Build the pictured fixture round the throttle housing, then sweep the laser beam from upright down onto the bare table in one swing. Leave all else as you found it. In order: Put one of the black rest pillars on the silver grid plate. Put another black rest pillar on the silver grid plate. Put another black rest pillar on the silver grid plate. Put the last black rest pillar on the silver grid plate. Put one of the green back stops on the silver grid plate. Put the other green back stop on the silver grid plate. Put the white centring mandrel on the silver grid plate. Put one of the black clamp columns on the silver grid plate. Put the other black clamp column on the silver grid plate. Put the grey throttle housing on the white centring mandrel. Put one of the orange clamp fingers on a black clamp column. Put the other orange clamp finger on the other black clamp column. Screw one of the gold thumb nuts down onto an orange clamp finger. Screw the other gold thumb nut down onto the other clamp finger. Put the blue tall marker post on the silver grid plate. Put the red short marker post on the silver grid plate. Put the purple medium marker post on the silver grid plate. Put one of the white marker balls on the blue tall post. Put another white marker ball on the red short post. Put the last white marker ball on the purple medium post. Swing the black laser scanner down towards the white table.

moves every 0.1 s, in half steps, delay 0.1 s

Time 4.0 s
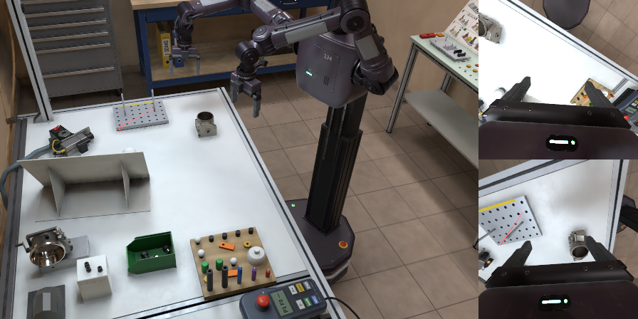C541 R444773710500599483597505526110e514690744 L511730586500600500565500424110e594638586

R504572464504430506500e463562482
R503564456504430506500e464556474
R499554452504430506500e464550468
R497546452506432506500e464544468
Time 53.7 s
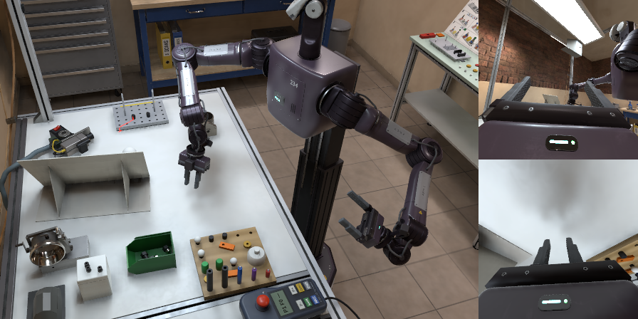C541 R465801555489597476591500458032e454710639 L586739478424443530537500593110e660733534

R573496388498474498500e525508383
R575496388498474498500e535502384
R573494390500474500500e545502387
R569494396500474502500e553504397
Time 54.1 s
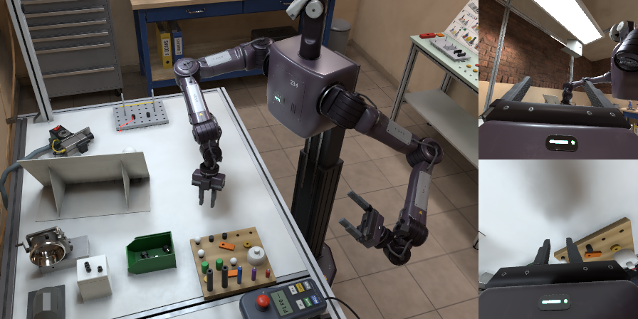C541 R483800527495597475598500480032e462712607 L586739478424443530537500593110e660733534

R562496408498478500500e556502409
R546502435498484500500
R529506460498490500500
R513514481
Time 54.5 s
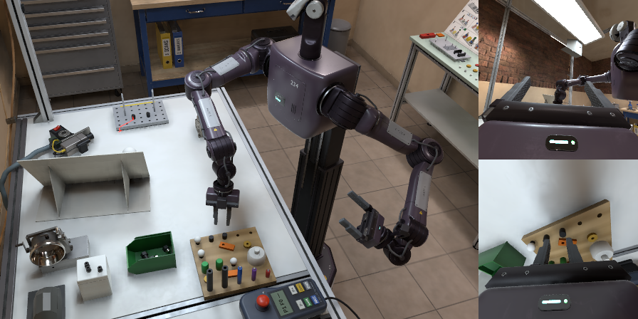C541 R495801508499597475600500494032e472712592 L586739478424443530537500593110e660733534

R502518496500498500500
R500512502
hold
hold
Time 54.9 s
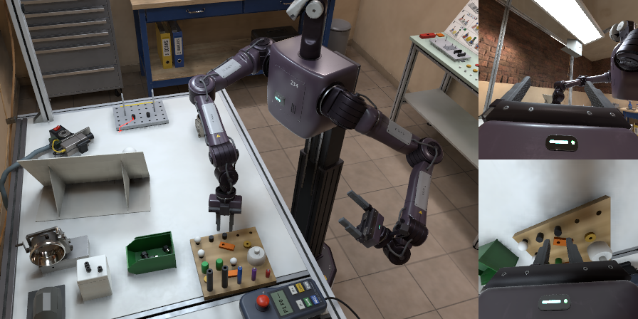C541 R496804507499597475600500496032e473714591 L586739479424443530537500593110e660733534

hold
hold
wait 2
R500500506
hold
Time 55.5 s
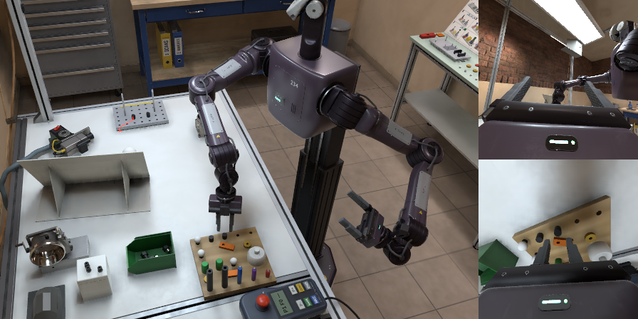C541 R496804507499597475600500496032e473714591 L586739478424443530537500593110e660733534

hold
R500498504
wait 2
R502518502498500500500
R502540502
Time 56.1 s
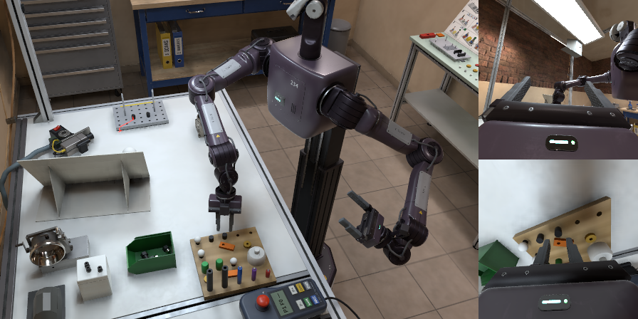C541 R496805507499597474600500496032e473715592 L586739478424443530537500593110e660733534

R502546504498500502500
R500540502
R502524504
hold
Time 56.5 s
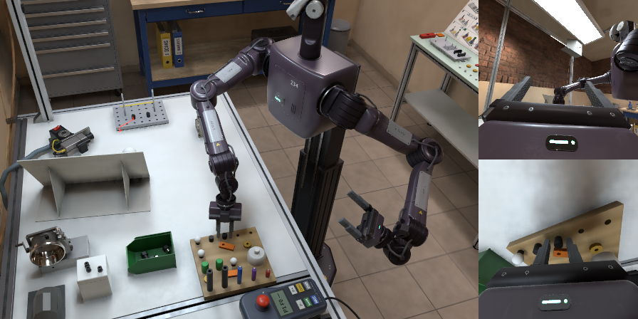C541 R496814507499596474600500496032e475720591 L586739478424443530537500593110e660733534

hold
hold
R500498502500500500477
hold
hold
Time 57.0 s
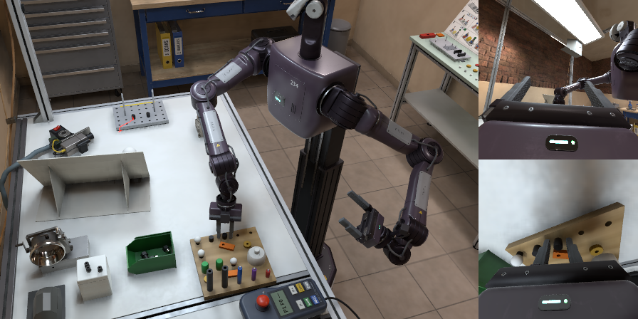C541 R496814507499596474600500496032e475720591 L586739479424443530537500593110e660733534

hold
hold
hold
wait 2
R500480502
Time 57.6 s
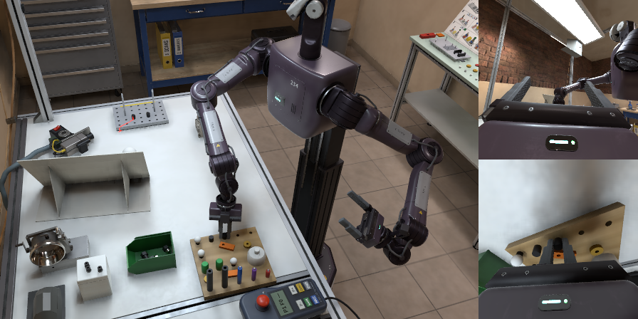C541 R496814507499596474600500496016e475720591 L586739478424443530537500593110e660733534

R498462506
R488458527e477474519
R479464555500502500500e461474540
R463476582e448482569
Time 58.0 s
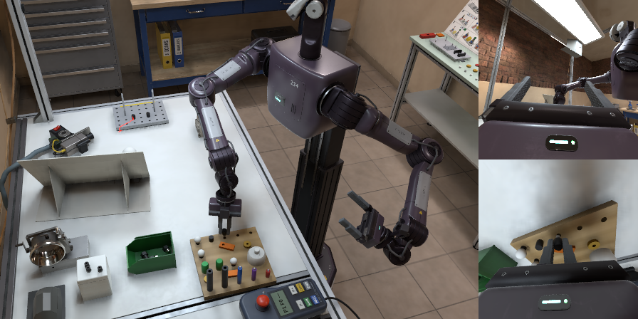C541 R495807511498596474600501496016e469715597 L586739478424443530537500593110e660733534

R451488605500502498500e444488589
R447496615500504498500e447490603
R449500617e457490608
R449500617502502500500
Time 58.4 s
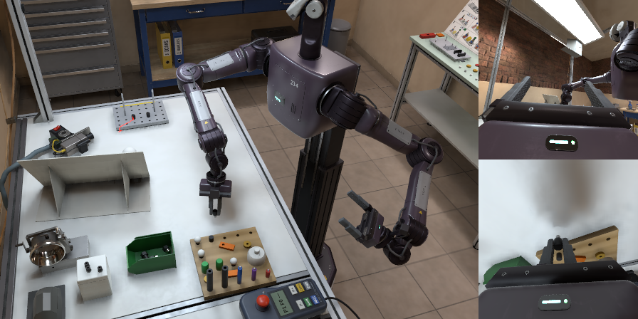C541 R484805533498596473600500493016e457712619 L585739479424443531537500593110e660733534

R449498615502504500500
R449500613500504500500
R449500615e499486618
R449500617500502500500e509480617
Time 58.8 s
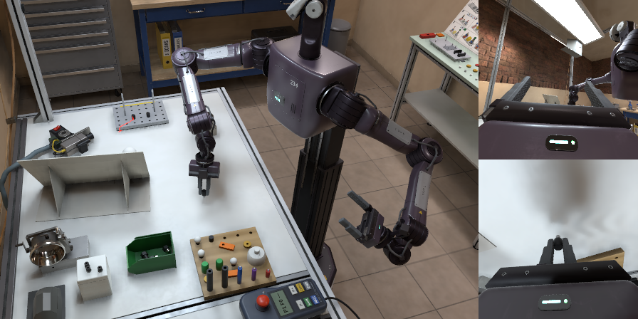C541 R474805554497596474600500491016e454711639 L586739478424443530537500593110e660733534

R449498615500504500500e519480615
R449500615
R449500615500502500500
R451500607500504500500
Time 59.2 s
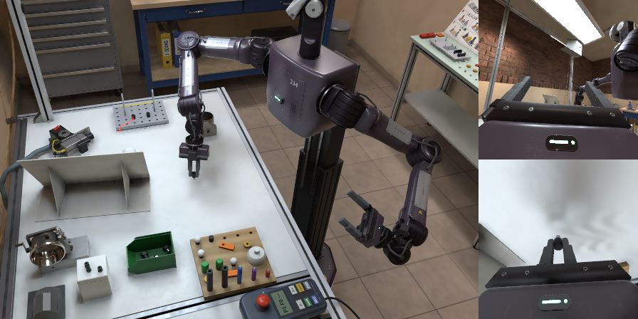C541 R462805580497596474599500489016e458707666 L586739479424443530537500593110e660732534

R456500597
R467500574
R479500549502502500500
R491500523
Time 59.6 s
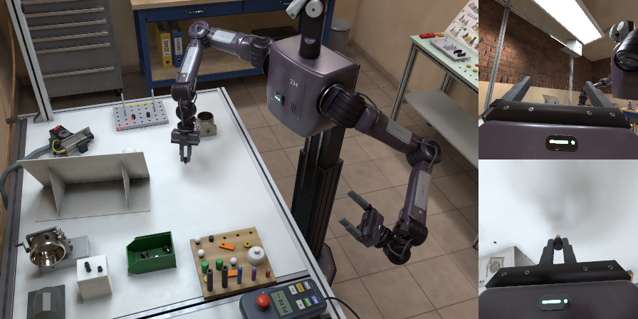C541 R452805600497596473599500487016e468705684 L586739479424443531537500593110e660733533

R498498508
hold
hold
hold
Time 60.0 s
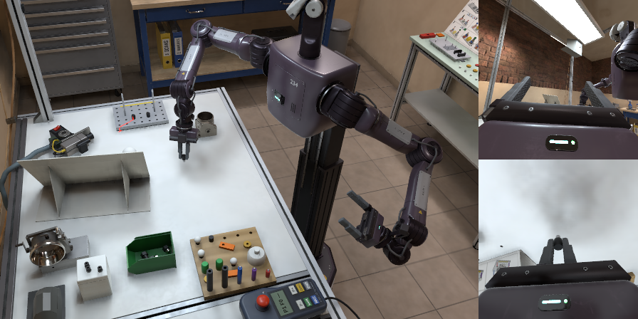C541 R451805603496597474599500487016e469705686 L585739478424443530537500593110e660733533

hold
hold
R500500500
hold
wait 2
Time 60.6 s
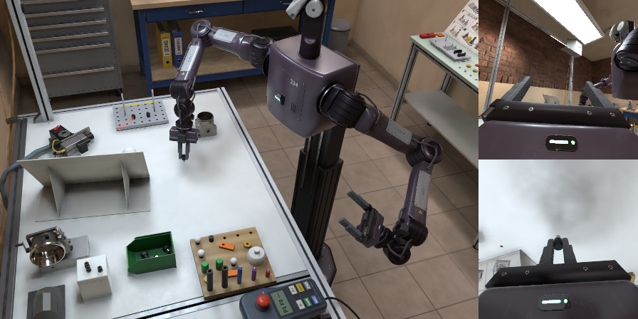C541 R451805603496597474599500487016e469705686 L585739479424443530537500593110e660733533

B503498496
B513490486
B525481472
R490504503498500498500 B535473461
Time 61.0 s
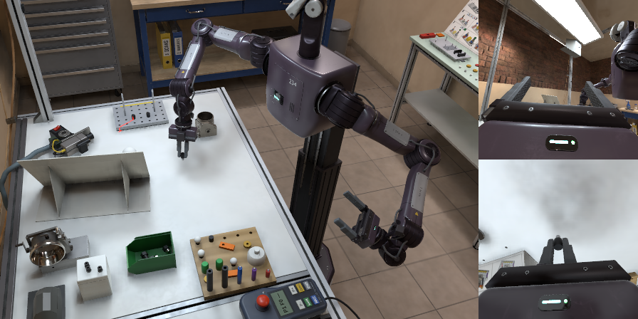C541 R448804606495597475599501484016e467705688 L580739478425443532540500592110e656733532

B540468455
B541467455
B535472461
B525480471
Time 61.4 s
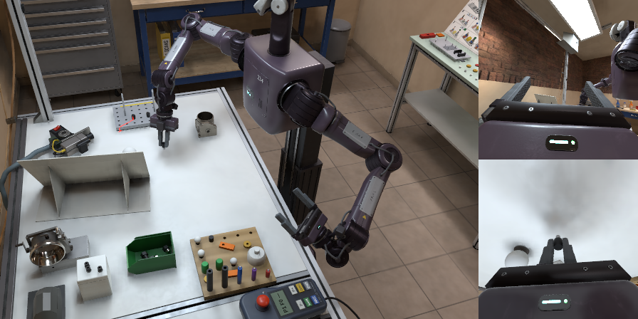C541 R422806628493596475595499470016e456705706 L533739482430444543553500585110e618733523

B512491485
hold
hold
R504498496
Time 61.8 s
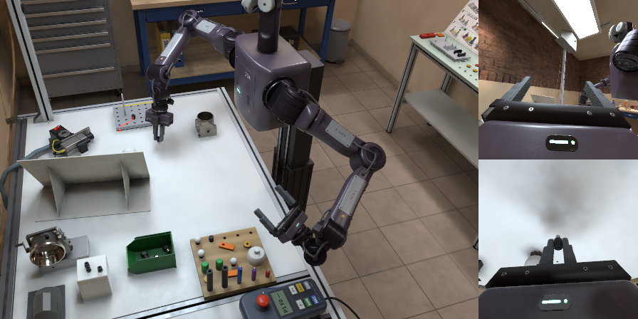C541 R422804632491596475594500467016e456705710 L530739483431443545555500584110e612732522

hold
hold
hold
hold
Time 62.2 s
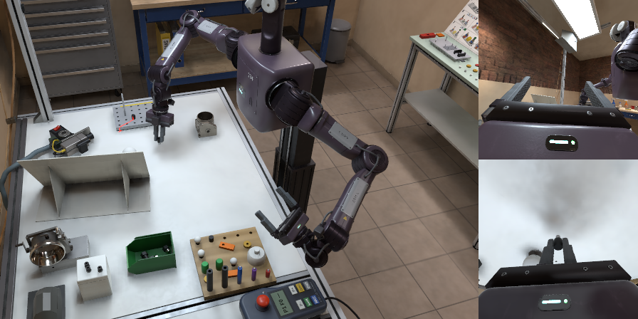C541 R421805631492596475594500467016e455705709 L528739483431443545555500584110e612733522

hold
hold
R491496517
R476494539
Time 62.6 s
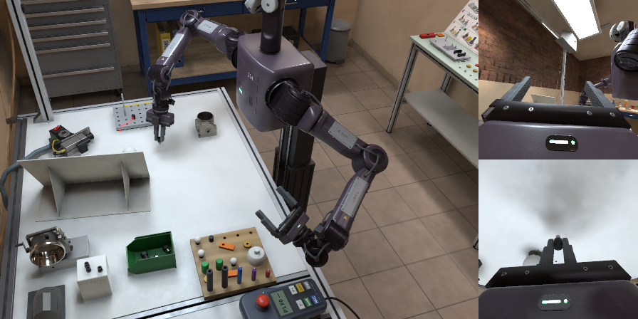C541 R421805633491596475594500467016e456705710 L529739483431443545555500584110e612733522

R462488564500502500500
R451484585
R442482599500502500500
R437480604500504500500
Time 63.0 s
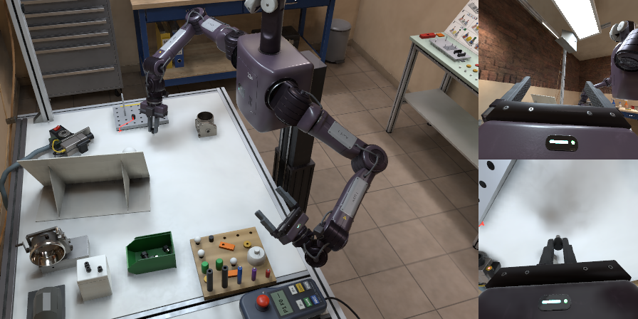C541 R410802650491596475594500466016e463704715 L528739483431443545555500584110e612733522

R435480604
R437482604502502500500
R437484604502502500500
R435486604500504502500
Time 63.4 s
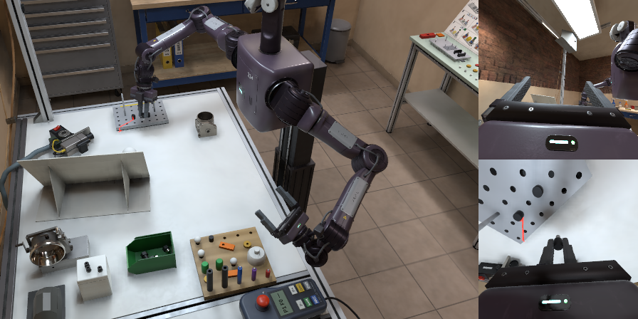C541 R397798670491597476594500465016e465703717 L528739483431443545555500584110e612733522

R437496604
R439508602502502500500e462500474
R446522587502502500500e452502465
R456528567
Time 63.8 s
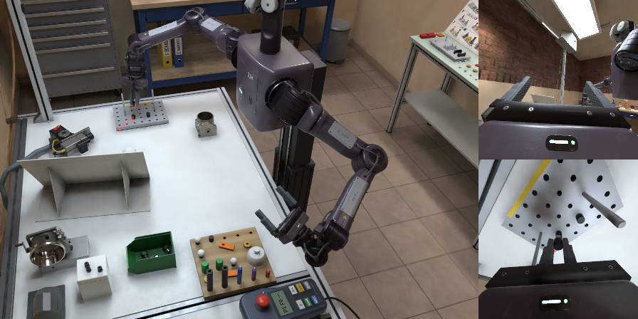C541 R382800694490596475593500463016e458703711 L528739483431443545555500584110e612733522

R477532543502502500500
R491526523
R497522510
R502518502
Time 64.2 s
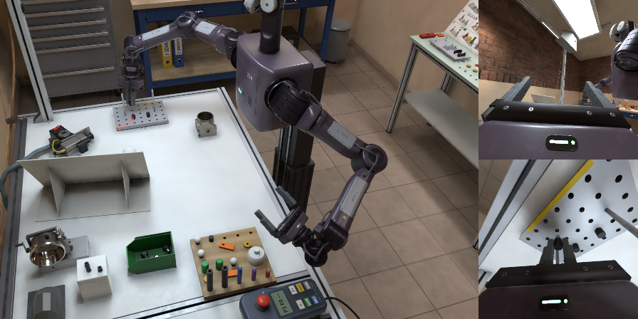C541 R378806700490597476593500462016e452706707 L528739483431443545555500584110e612732522

R502510500
R502502500
hold
hold
hold
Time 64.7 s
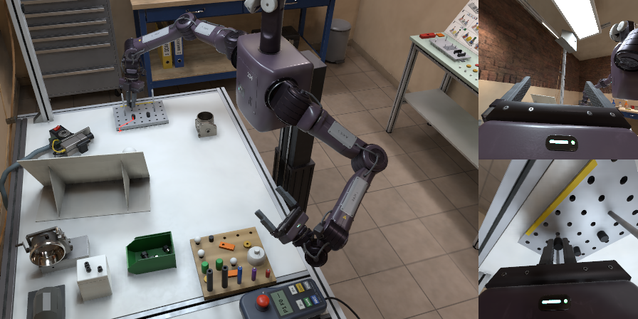C541 R378808700490597476593500462016e452707706 L528739483431443545555500584110e612732522

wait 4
R502496498
hold
hold
hold
R502500500
R502502502
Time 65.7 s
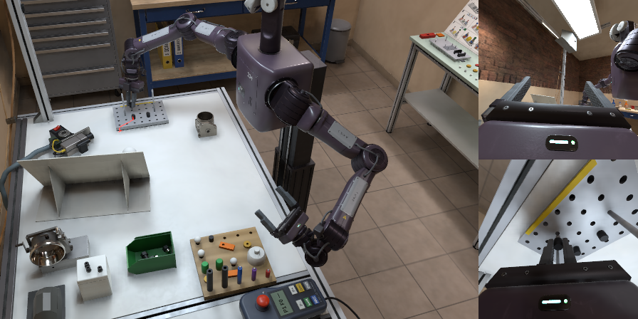C541 R378808700490597476593500462016e452707706 L528739483431443545555500584110e612732522

R504504502
R504506500
R502508500
R500508500
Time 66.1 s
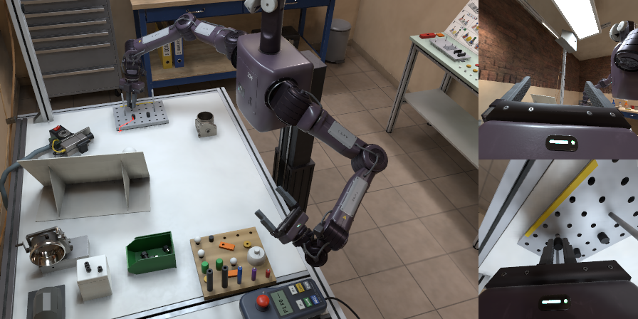C541 R378810701490597476593500462016e452708706 L528739483431443545555500584110e612732522

R502510500
R504510500
R502508500
R502508500
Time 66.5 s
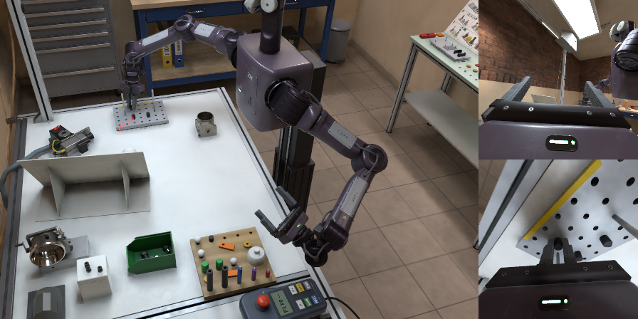C541 R378812701490597476593500462016e451709705 L528739483431443545555500584110e612732522

R502510500
R502510500
R502498500
hold
